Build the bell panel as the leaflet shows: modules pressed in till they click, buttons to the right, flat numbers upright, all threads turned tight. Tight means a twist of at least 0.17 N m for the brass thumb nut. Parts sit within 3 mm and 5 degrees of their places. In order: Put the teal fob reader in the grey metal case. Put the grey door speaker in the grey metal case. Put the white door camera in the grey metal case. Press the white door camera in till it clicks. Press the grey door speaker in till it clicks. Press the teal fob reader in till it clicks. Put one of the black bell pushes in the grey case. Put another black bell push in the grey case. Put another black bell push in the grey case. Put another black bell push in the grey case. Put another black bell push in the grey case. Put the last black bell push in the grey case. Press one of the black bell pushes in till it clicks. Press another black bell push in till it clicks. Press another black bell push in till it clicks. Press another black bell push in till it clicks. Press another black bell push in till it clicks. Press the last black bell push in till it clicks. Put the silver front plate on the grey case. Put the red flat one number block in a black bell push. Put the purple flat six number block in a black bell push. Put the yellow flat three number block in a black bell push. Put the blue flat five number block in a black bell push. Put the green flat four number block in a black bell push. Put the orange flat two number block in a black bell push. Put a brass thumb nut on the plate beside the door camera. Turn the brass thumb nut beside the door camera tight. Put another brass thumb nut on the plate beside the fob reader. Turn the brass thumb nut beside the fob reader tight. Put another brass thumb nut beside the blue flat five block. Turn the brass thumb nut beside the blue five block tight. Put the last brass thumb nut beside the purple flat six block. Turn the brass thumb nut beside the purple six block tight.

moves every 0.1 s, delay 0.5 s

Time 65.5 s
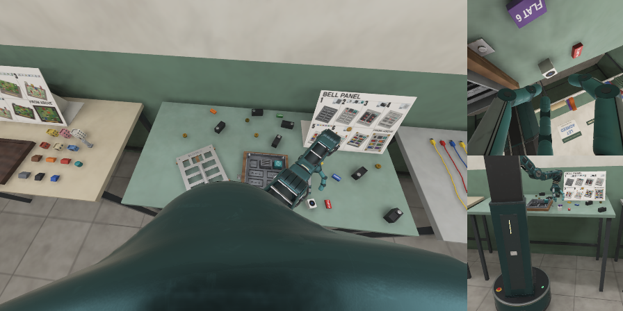C562 R583684304511573432556439444039t500484653i545526653m486508652e540625288 E493562

R508514479528518502500
R504515489520511503500
R502511497511505502500
R501505500
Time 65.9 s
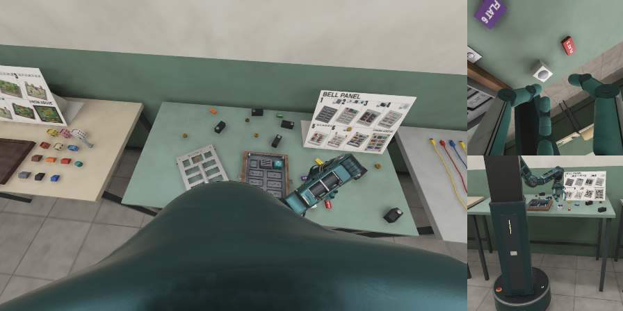C562 R587683294507593464535464414039t500484653i545526653m486508652e534637270 E493562

hold
hold
hold
Rt500485499i485491500m501499500
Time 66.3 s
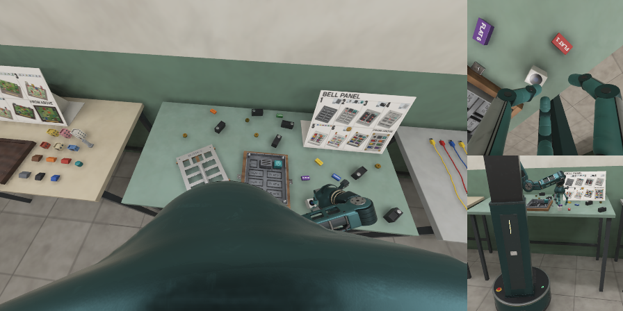C562 R590689288500600499516499401039t500484653i545526653m486508652e530642256 E493562

Rt500483500i490494503
Rt500481501i490494503
Rt500478500i490494501
Rt500479500i487492500
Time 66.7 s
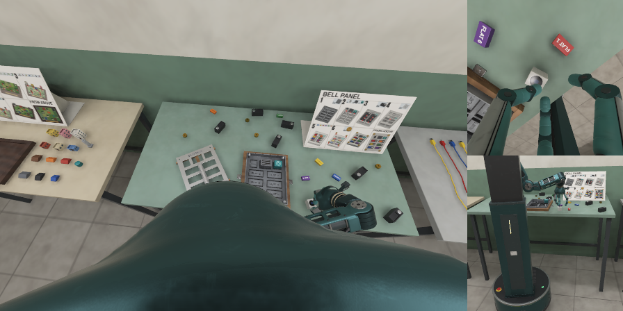C562 R590689288500600500515500401039t500484653i545526653m486508652e529642254 E493562

Rt500485499i486492499
Ri486492498
Ri488493497
hold
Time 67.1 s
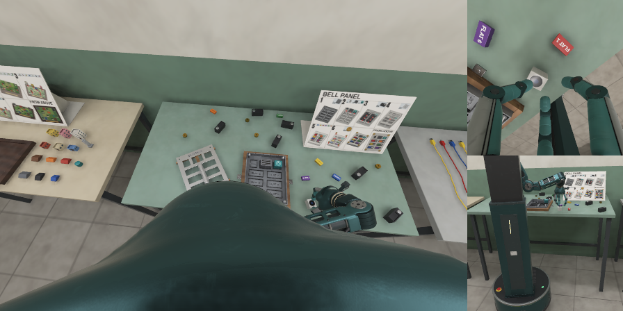C562 R590689288500600500515500401043t500465653i534520655m487507652e529642254 E493562

hold
R500506499
R500513498500499500500
R500516498
